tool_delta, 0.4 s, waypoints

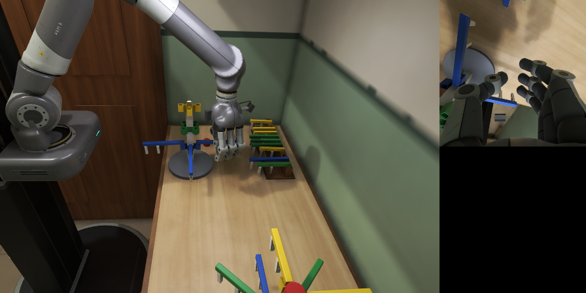R 32 520 705, -1 100 -8, 45 -7 -89, 19, tips 0 -22 175, 30 20 178, 0 20 178, -30 20 178. Base. Camera 675, 2 58 81, 100 -4 0

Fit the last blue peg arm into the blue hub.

R544498505496505416499t500501500i500500500m500500500r500500500 B500500500
